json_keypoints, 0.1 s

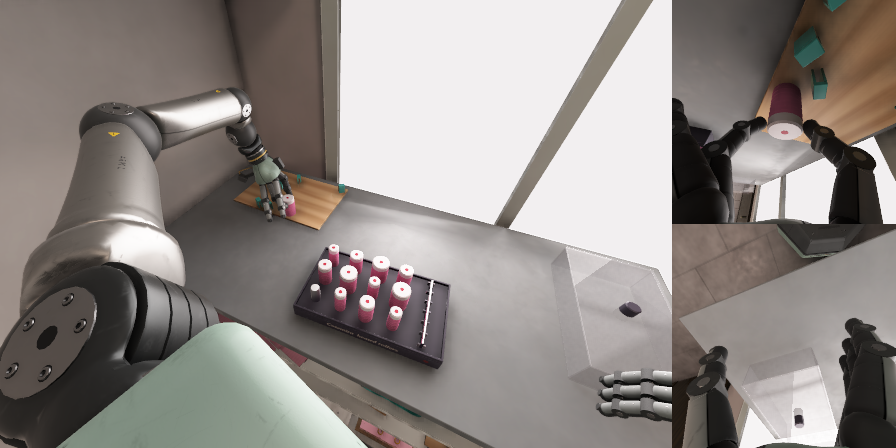R 453 -252 149, 0 0 -100, 0 100 0, 126, tips 0 -75 145, 23 74 147, 0 74 147, -23 74 147. L 520 602 68, 22 -34 -91, 82 57 -2, 40, tips 0 31 145, 23 -102 130, 0 -27 147, -23 -103 129. Base. Head 40 44. Camera 117 55 589, 55 47 -69, 65 -76 0
{"right": {"points": [453.1, -252.0, 269.0, 452.8, -325.2, 149.1, 452.9, -179.1, 148.9], "thumb": [0.0, -75.3, 145.1], "index": [23.0, 73.7, 146.7], "middle": [0.0, 73.7, 146.7], "ring": [-23.0, 73.7, 146.7]}, "left": {"points": [493.7, 642.6, 178.2, 544.2, 618.7, 67.9, 494.9, 584.4, 69.1], "thumb": [0.0, 30.5, 144.6], "index": [23.0, -102.1, 129.5], "middle": [0.0, -27.3, 146.6], "ring": [-23.0, -102.7, 129.1]}, "base": [0.0, 0.0, 0.000], "head": [0.703, 0.761]}

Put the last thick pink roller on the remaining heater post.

{"right": {"points": [452.8, -251.8, 269.2, 452.6, -324.9, 149.2, 452.7, -178.8, 149.2]}, "left": {"points": [494.1, 643.5, 178.0, 541.4, 617.4, 67.7, 498.5, 587.5, 68.8], "thumb": [0.0, 28.5, 144.6], "index": [23.0, -102.2, 129.3], "middle": [0.0, -23.6, 146.6], "ring": [-23.0, -102.3, 130.0]}}
